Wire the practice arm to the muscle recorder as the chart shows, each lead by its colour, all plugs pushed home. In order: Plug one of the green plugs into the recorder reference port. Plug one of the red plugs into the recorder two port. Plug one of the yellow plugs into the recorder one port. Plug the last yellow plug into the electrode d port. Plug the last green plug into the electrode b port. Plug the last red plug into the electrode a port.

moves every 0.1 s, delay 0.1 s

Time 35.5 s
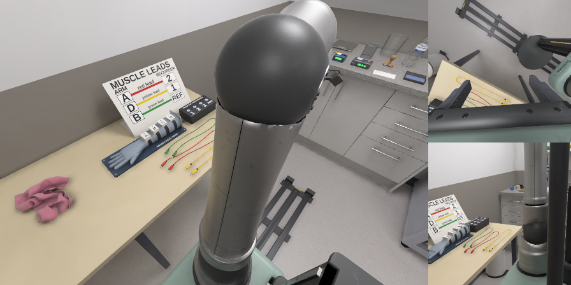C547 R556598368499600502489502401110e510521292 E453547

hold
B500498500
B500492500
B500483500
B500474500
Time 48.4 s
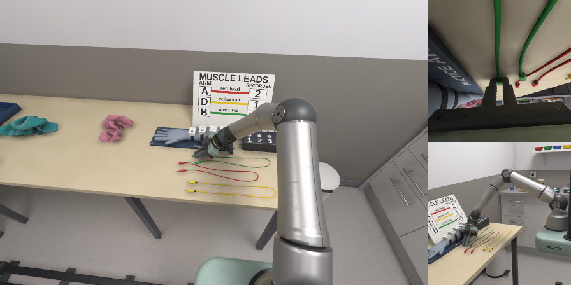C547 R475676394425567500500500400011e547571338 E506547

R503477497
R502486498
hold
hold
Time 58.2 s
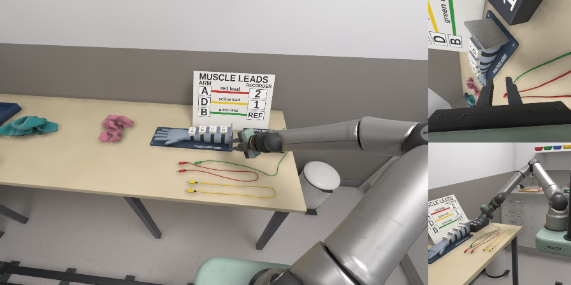C547 R516652389442564550532575442023e596560303 E506547

R473504497486500510500e475493518
R474505497486500509500
R473504498485500507500
R474504498484500506500
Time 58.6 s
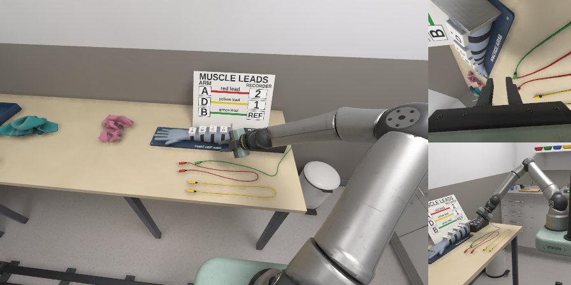C547 R504654388432564536521564426023e586557311 E506547

R473504497485500506500
R474506497484501505500
R475507498483501504500
R474507498483500503500
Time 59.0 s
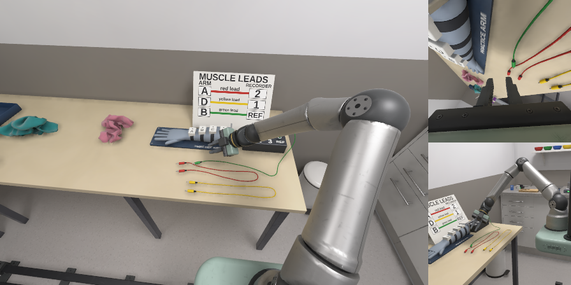C547 R492656387426565521515546412023e572555319 E506547

R475508497483500501500
R474509497483500500500
R474511498483501500500
R475513498483501499500
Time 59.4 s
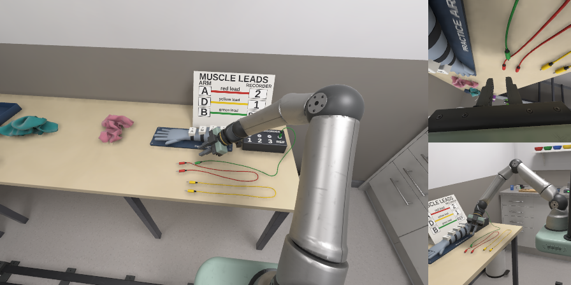C547 R481660386425566503514521403023e558557327 E506547

R480513498486501498500
R486511498489501498500
R493506499494500499500
hold
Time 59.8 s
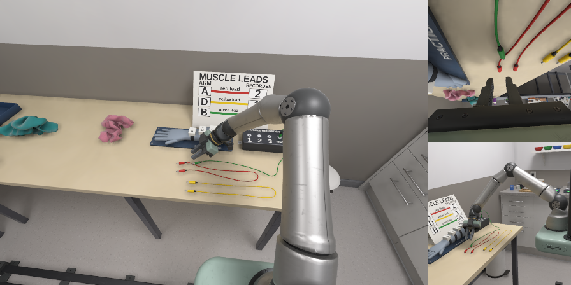C547 R473665385426567491513501401023e547563333 E506547

hold
hold
R494504500500501500500
R487510499
R480516498500501500500
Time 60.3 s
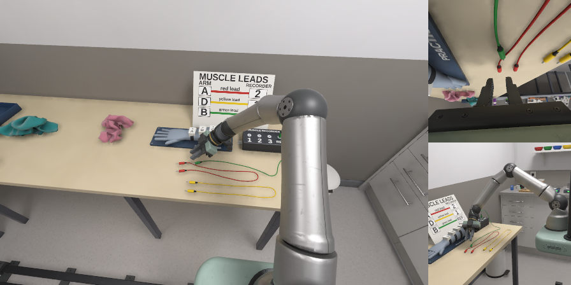C547 R471666385426567491513501401023e546564334 E506547

R477519497500502500495
R479518498
R484516498500501499496
R490511499
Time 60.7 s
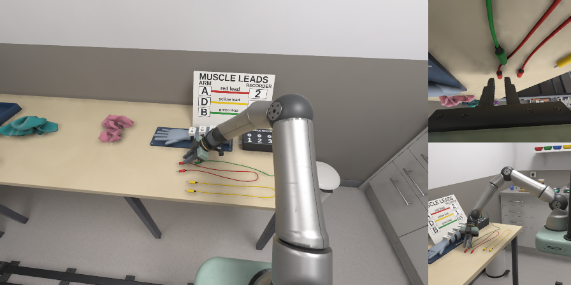C547 R462674384426567492511500401018e542569337 E506547

R495507499
hold
hold
R500500500500500500486
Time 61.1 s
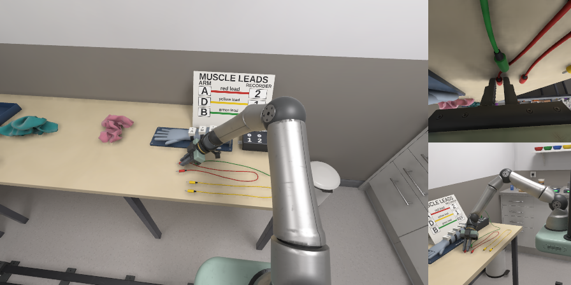C547 R459677384427568492511500401014e540572339 E506547

hold
hold
hold
R502490499
R503479498
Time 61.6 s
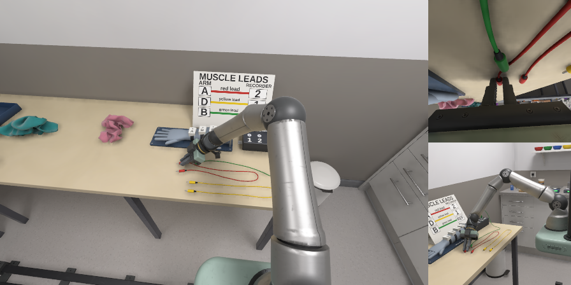C547 R459677384427567492511500401011e540572339 E506547

R504474497
R504477497
R503486499
hold
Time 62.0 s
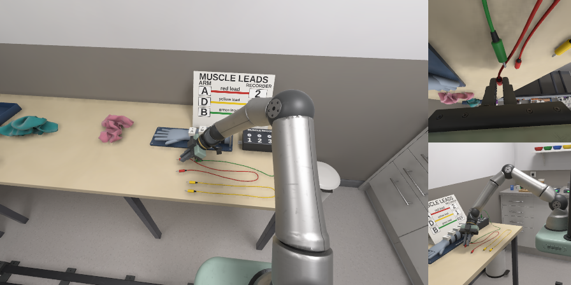C547 R461667383427568492511500401011e541564334 E506547

hold
hold
hold
hold
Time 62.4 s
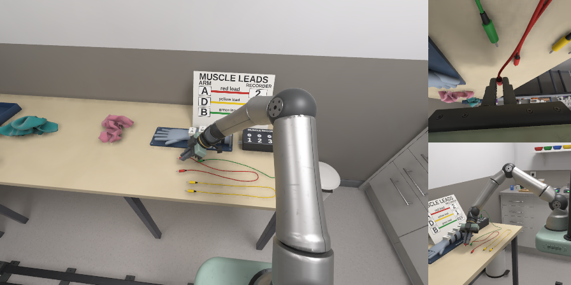C547 R461666383427568492511500401011e541563334 E506547

hold
R503495497504500501500
R508491494508500502500
R514487494513499502500
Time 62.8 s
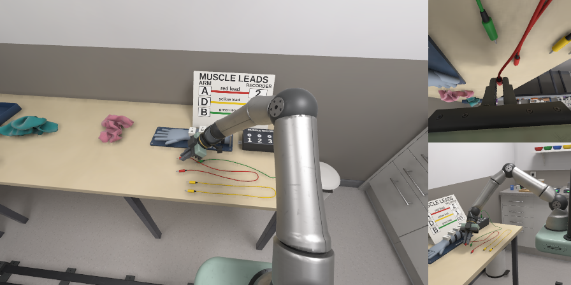C547 R462665382426567494511503401011e542562333 E506547

R519486495516499502500
R523485498516499501500
R525487501516499499500
R525489503517499498500
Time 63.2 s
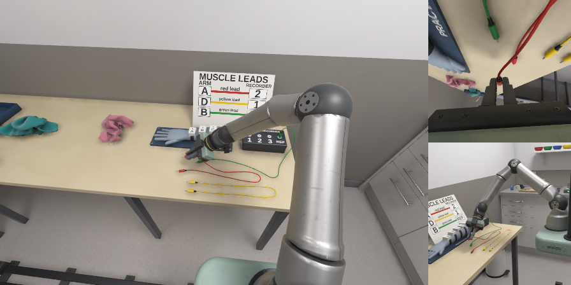C547 R470659380425565508511525404011e555557327 E506547

R526489504517499498500
R526489505517499497500
R526490505517499496500
R526490506516500494500
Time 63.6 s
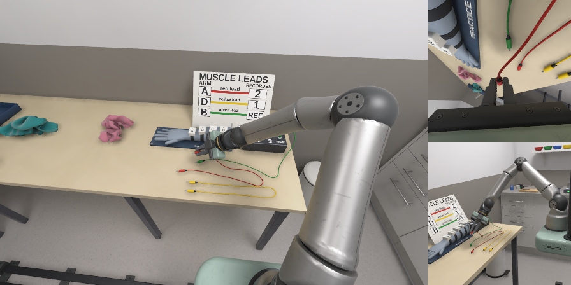C547 R481654382427564524515549414011e570555320 E506547

R526490506515500493500
R525491506515500492500
R526491507515500492500
R525491507515499491500
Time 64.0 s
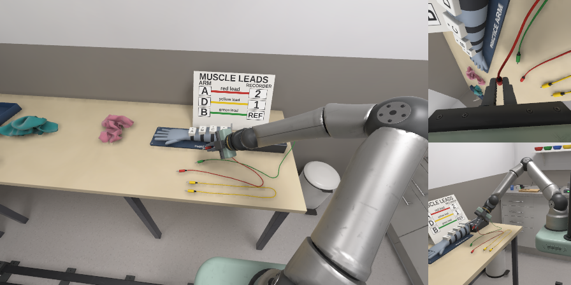C547 R493650384435564540521566428011e583556312 E506547

R525492507514499489500
R525493508513500488500
R525492508512500488500
R525493508511500487500
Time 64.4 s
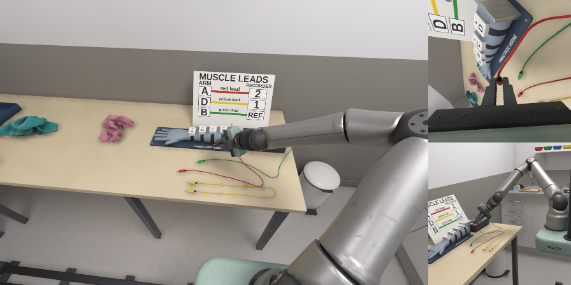C547 R504646387445564553534576444011e590556305 E506547

R524493508511500486500
R524494508510500486500
R525494509509499485500
R524495509507499484500
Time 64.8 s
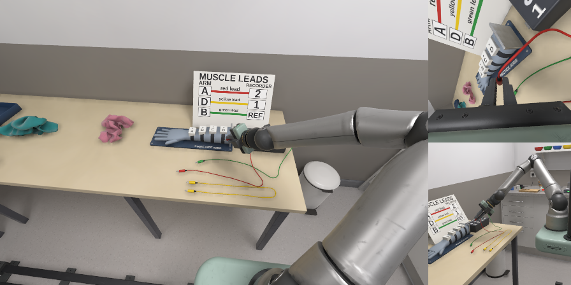C547 R516643391458565564550575457011e589551300 E506547

R523496509506500484500
R523496509506500484500
R524497510505499484500
R523498511503499483500
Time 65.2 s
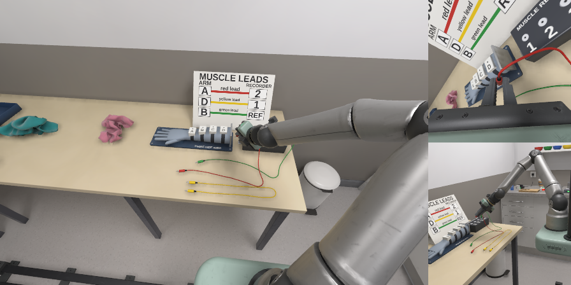C547 R526641395474566570568564465011e581543297 E506547

R523499511502499483500
R522499511501499483500
R522501512500499483500
R522502513499499483500
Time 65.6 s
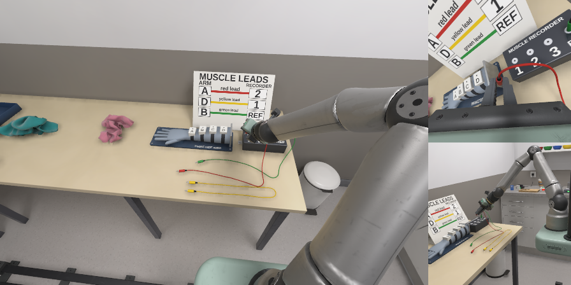C547 R537641399490569572583545469011e567537298 E506547

R523504514498499482500
R522507515497499482500
R521511516496498483500
R520516518495498484500
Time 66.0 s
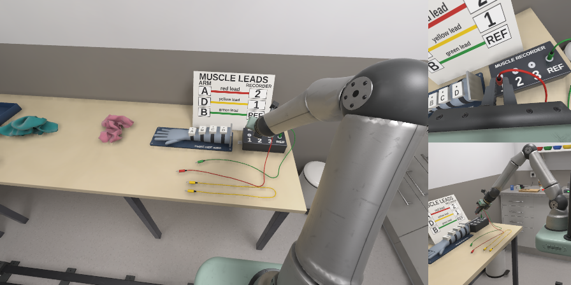C547 R547642406507572570593521470011e552535303 E506547

R518521518495499487500e475516526
R512523515497499492500
R509521511
R504512506
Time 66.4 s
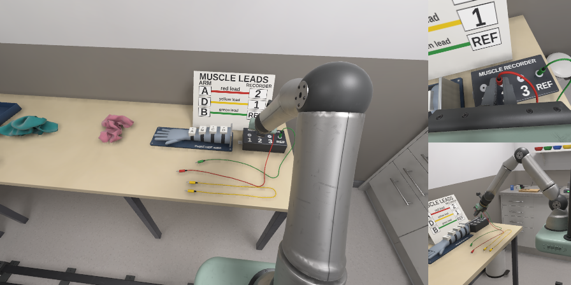C547 R555651413519574565596501472011e543541313 E506547

R500504502500500500500
hold
hold
R501504500
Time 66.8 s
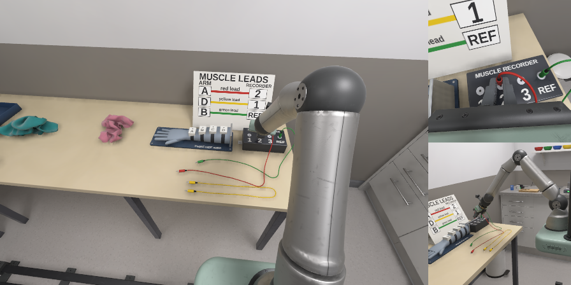C547 R555654415519574565596500472011e544543316 E506547

R501507500
R500510501
R499511500
R500513500
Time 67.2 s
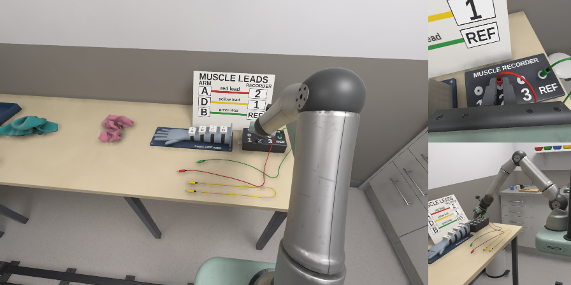C547 R556657415519574565596500472011e546545318 E506547

R500514500
R500514500
R500513500
R500511500
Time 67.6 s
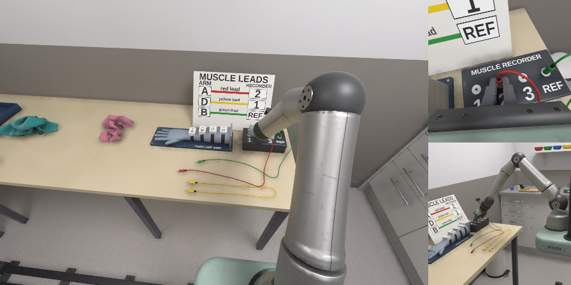C547 R556661415519573566596500472011e549548320 E506547

hold
hold
R500504500
R500500500
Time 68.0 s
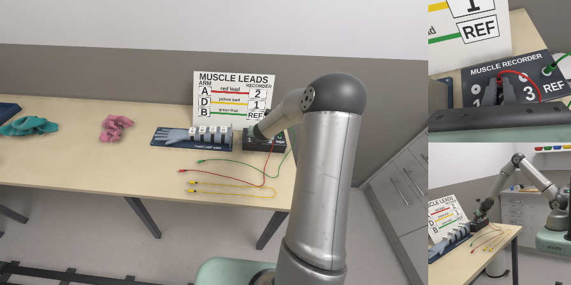C547 R556661415519572566596500472011e550548321 E506547

R500498500
hold
hold
R500498500500500500515
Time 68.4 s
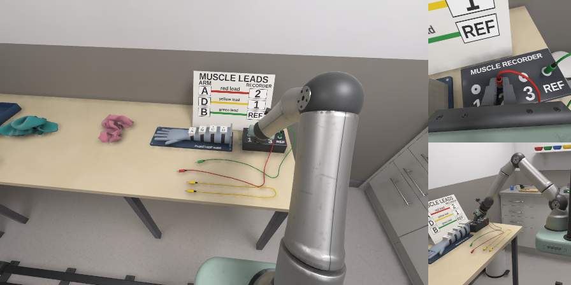C547 R556661415519574565596500472011e548548320 E506547

R500498500500500500510
hold
R500501499
hold
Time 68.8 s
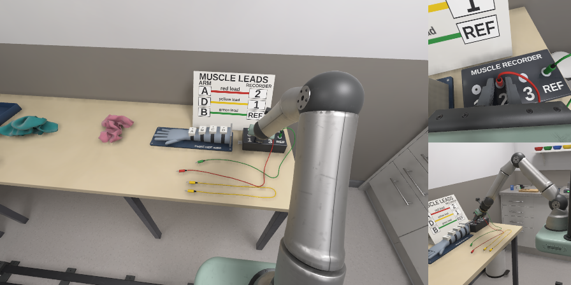C547 R556661415519574565596500472021e548547320 E506547

hold
hold
R498492493
R496484484
R492480476502501502500
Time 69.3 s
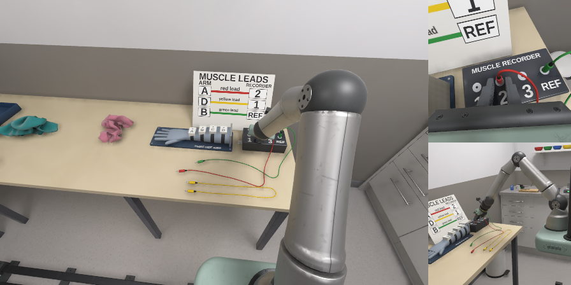C547 R555658413519574565596500472021e548546318 E506547

R490482473503502506500
R489487474504503511500
R487492478505503515500
R485496481505503517500
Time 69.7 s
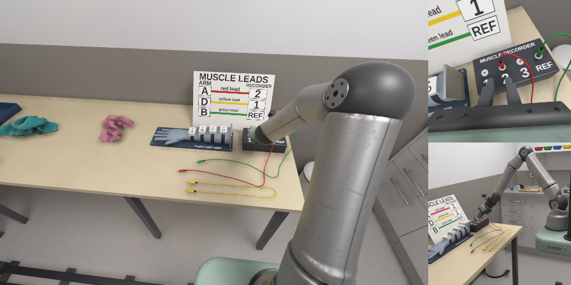C547 R550651401512572568594513469021e552538308 E506547

R484497482504504518500
R483498482503503519500e539505487
R483499483502503519500e541509488
R483500483501503519500e538511489
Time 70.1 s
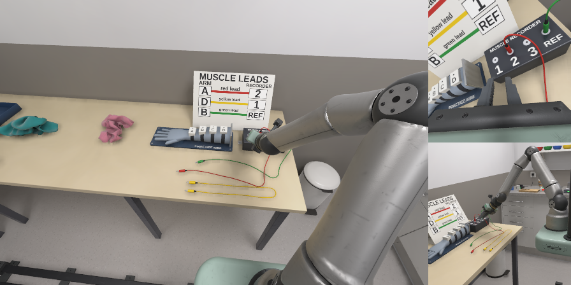C547 R543650393497569572585540465021e567538301 E506547

R481500484499502519500e536513490
R482500484498502519500e535514491
R483501485497502518500e533516493
R483501486496502517500e530517494
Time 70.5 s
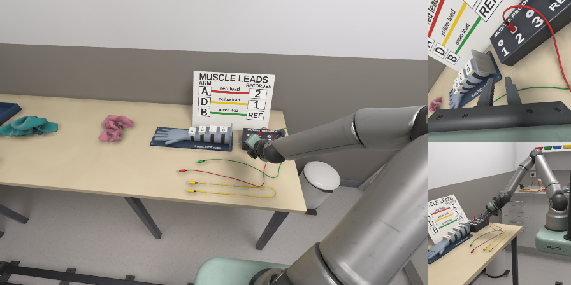C547 R535650386480567572568562461021e582543296 E506547

R483501486495502517500e527518494
R483502487494502516500
R483502487493502516504
R483502487493501516500
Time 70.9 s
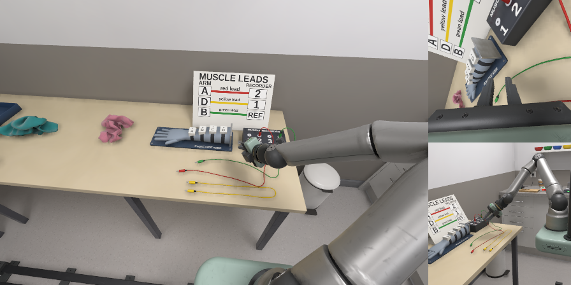C547 R527651380466566568549574453021e594550294 E506547

R483502487492501515500
R483502487490502514500
R482503487490502513500
R483503487489501513500
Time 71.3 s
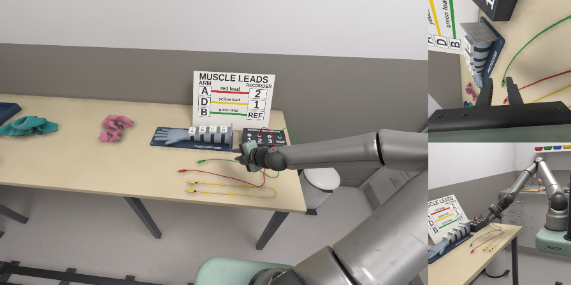C547 R519651374453565560530576442025e601557293 E506547

R483503488488501513500
R483504488488502512503
R482504488487502511500
R482504488486501510495
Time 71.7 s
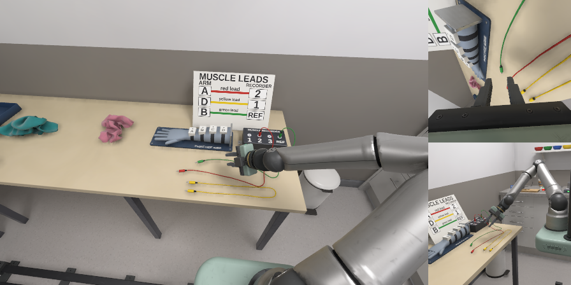C547 R511653369442564550514568428028e603561295 E506547

R482505489486501509500
R483505489485502508500
R482506489485502507500
R482506489485502507500
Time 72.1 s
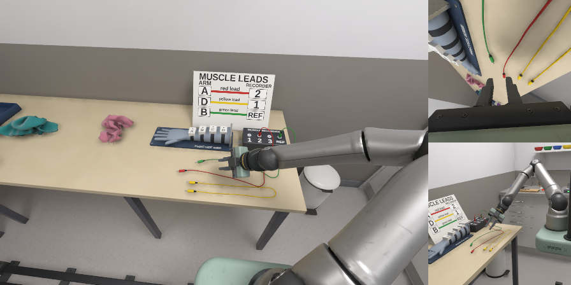C547 R503655364434565537504552415023e600560299 E506547

R482507490484502506500
R481509490483502504500
R480510490482502504500
R481512492481503503500
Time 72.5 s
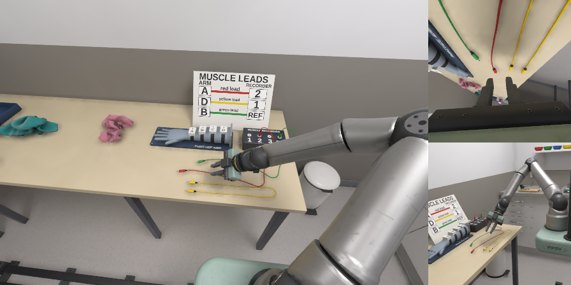C547 R495659359429567522497529404023e590557307 E506547

R483513493482503501500
R485512495485502500500
R490510497489502500500
R495506499494501500500
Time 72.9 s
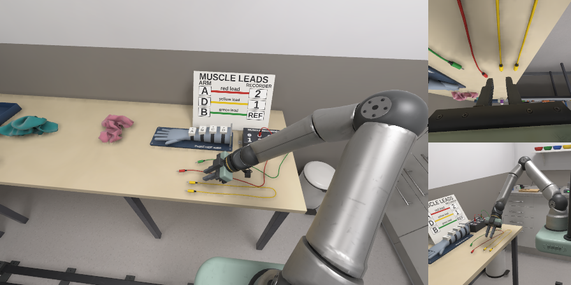C547 R487664357428569508493504400023e576554315 E506547

hold
hold
R494505500
R487511501
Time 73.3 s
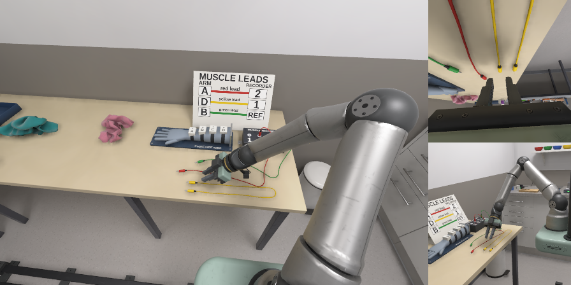C547 R486665357428569506492500400023e573554317 E506547

R481516501500500499500
R477519501500500499495
R478519501
R484517501500500500496
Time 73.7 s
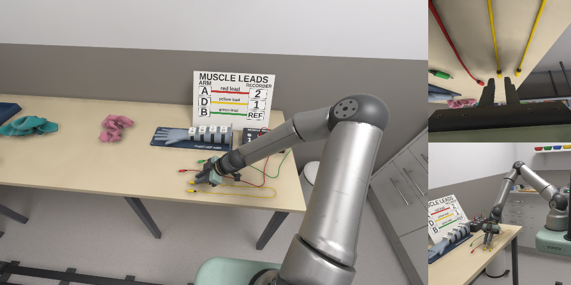C547 R477673357429570506492500400018e571561324 E506547

R490511500
R495507500
hold
R500501500
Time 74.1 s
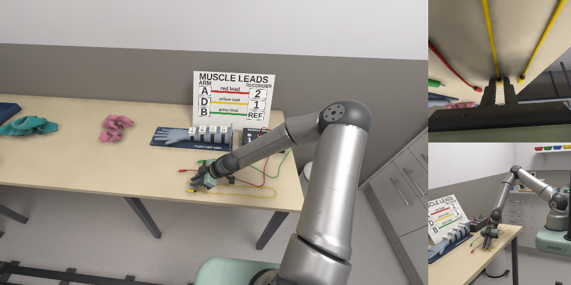C547 R473677357429570506492500400014e570569330 E506547

R500501501500500500486
hold
hold
R500501500
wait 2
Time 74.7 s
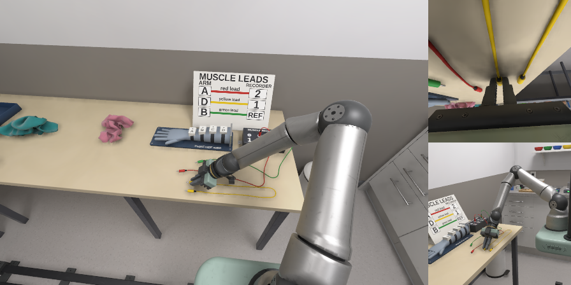C547 R474677357428570506492500400010e570569330 E506547

R502491499
R503480497
R504475496
R504477497
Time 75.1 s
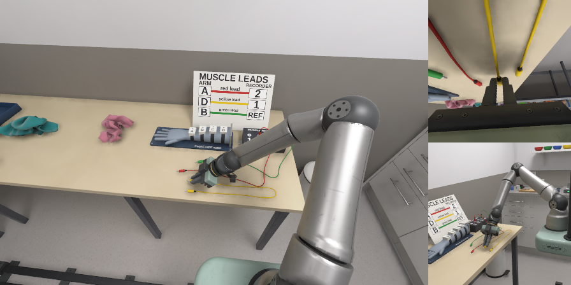C547 R474671356429570506492500400010e570564327 E506547

R502486498
hold
hold
hold
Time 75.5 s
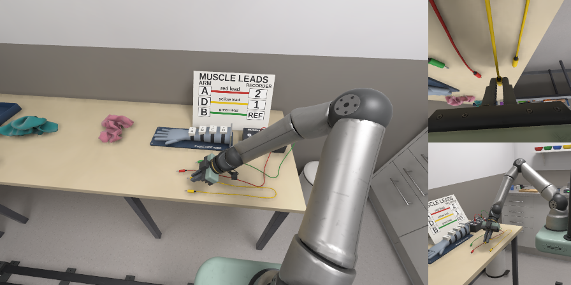C547 R475667356429570506492500400010e568557322 E506547

R503494499504499500500
R507489498509499500500
R513485500514498500500
R517484504517497499500
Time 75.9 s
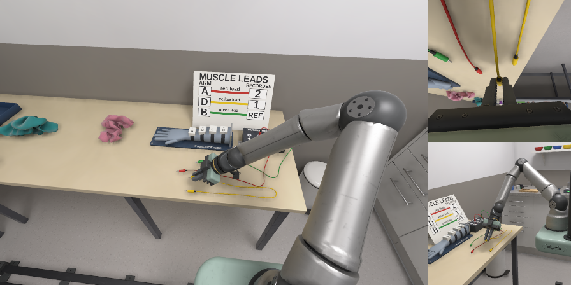C547 R477663355429569511494510401010e572557320 E506547

R519485508517497498500
R520487511517497497500
R521488513517497496500
R521488514517498495500
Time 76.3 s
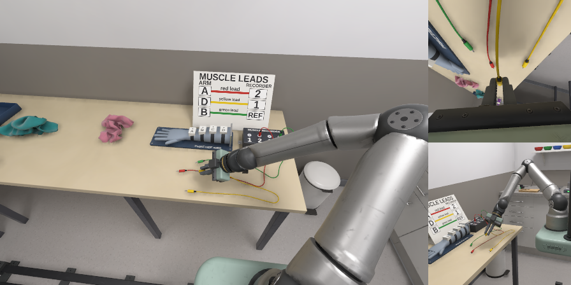C547 R486657359431567526499536407010e587559312 E506547

R520489515517498494500
R520490515517498493500
R521490515516498492500
R521490516516498490500
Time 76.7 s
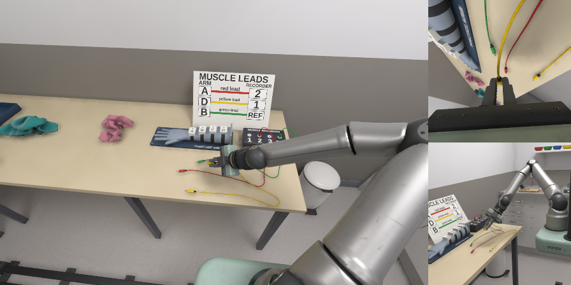C547 R496652365437565541507558419010e595560305 E506547

R520491516515498489500
R519491515514498489500
R520492516514498488500
R520492517513498487500
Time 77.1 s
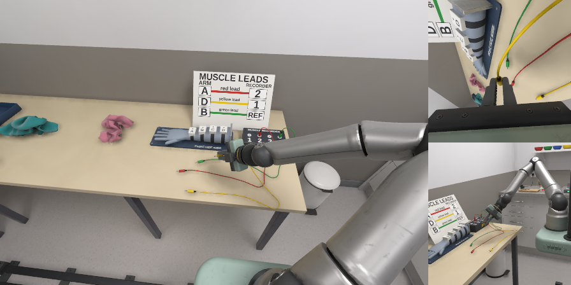C547 R505648372446564554522573435010e596556299 E506547

R519492517512499486500
R519492516511499485500
R519493516510498485500
R518494517509498484500
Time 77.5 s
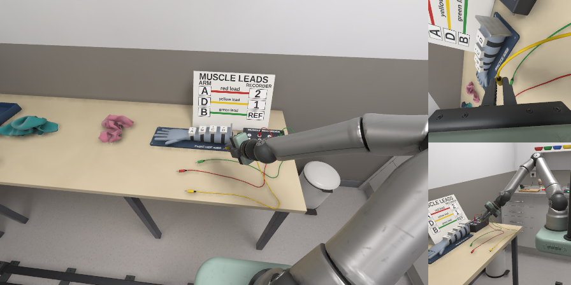C547 R514644380459564564540576449010e590549296 E506547

R518494517508498483500
R517495517507498483500
R518496517506499483500
R518497518505499482500
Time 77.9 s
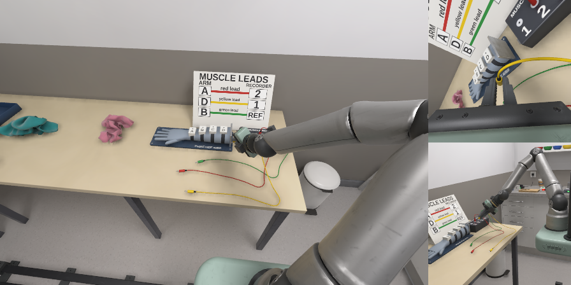C547 R522642387473565571561569460011e579541295 E506547

R517497518504498482500
R516498519503498482500
R516500519501498482500
R516501519500498482500
